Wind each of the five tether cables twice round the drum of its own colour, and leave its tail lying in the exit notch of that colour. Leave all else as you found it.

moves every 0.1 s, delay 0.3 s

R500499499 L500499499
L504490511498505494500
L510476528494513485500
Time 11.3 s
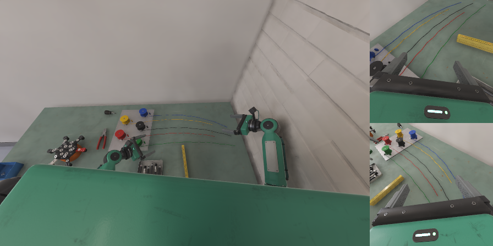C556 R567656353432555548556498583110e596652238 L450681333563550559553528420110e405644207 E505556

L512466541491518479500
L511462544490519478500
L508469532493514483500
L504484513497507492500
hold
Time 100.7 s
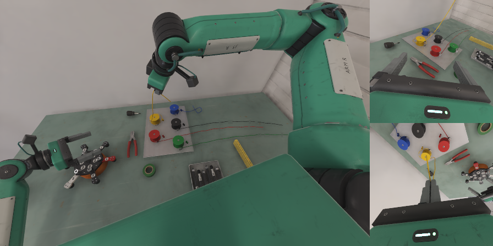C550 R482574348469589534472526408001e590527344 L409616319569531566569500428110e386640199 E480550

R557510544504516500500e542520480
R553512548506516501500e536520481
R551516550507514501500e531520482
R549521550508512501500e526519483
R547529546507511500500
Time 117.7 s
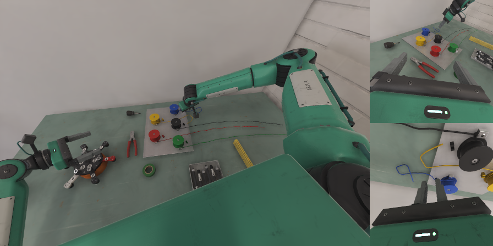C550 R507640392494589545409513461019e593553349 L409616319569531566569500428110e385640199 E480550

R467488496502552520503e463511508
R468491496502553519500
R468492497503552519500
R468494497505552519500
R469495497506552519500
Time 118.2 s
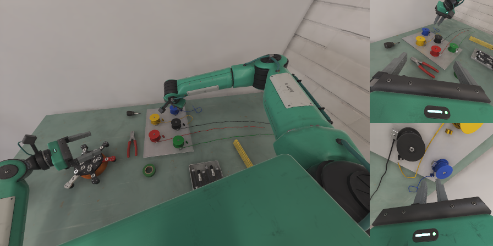C550 R491634389505590544418479553022e576559353 L409617319569531566569500428110e386640199 E480550

R470497498506552518500
R472498498507552518500
R474499498509552517500
R477500498509552517503
R479502497510552517500
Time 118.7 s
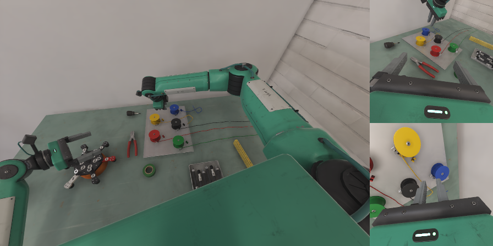C550 R473631388516590540508458591022e555567354 L409617319569531566569500428110e386640199 E480550

R482504497511552516500
R484505497512553515500
R487506496512553515500
R490507496513552515500
R493508496513552514503
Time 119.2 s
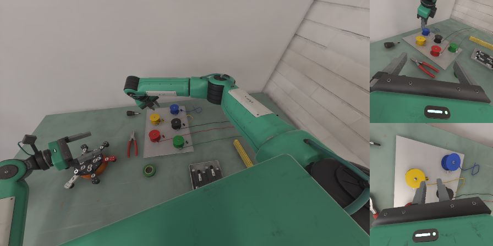C550 R461632387526590535587463532025e538575350 L409617319569531566569500428110e386640199 E480550

R496509496514552513500
R499510496514549511500
R501506496508530507500
R502501498503511503500
hold
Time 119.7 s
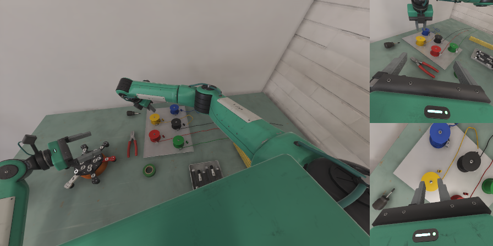C550 R455637386533591527577491437028e526583345 L409617319569531566569500428110e386640199 E480550

hold
hold
hold
R521506498498504503489
R541514496497509507500
R547522496494517512500
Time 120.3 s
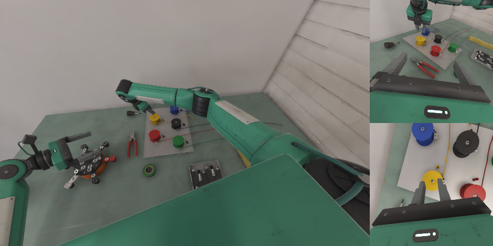C550 R455639385534591524558500418028e525585343 L409617319569531566569500428110e386640199 E480550

R538527495492521515500
R526533495493517512500
R516535496496509506500
R508530498
R504521499500501501500
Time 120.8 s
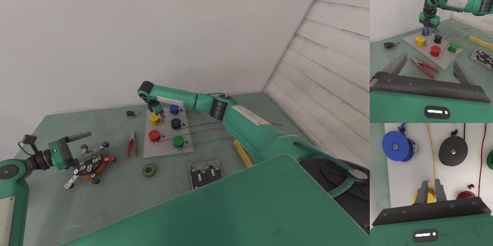C550 R472649383521597509535501406017e546595346 L409616319569531566569500428110e385640199 E480550

R501510499
R502503499500500500483
hold
hold
hold
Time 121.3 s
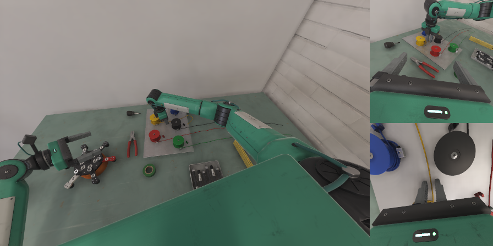C550 R475661382518598506530500405014e551603344 L409617319569531566569500428110e386640199 E480550

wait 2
R501492500
R500486501500498500500
R498485507500490500500
R496490513500481500500
R493494518501476499500
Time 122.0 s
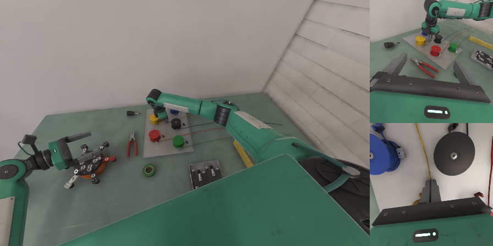C550 R475660382518598506531500405001e551602344 L409617319569531566569499428110e386640199 E480550

R493500518503476497500
R497505512504485495500
R501509504505495494500
R502509500507499493500
R501507499506500493500
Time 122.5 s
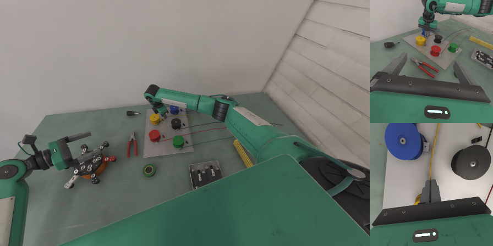C550 R472656390518598513560500420001e548597346 L409617319569531566569500428110e386640199 E480550

R500504501504500496500
R499501502501500499527
R500499501
hold
R501499500
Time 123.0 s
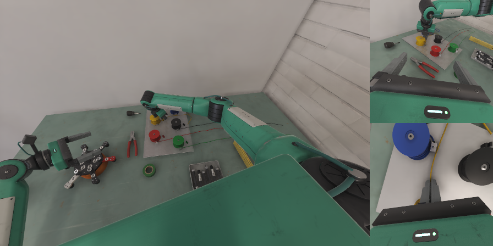C550 R472660391528593523564500423001e543597345 L409617319569531566569500428110e386640199 E480550

R501498499
R501491496497500504500
R501485493494500508500
R501487495495500507500
hold
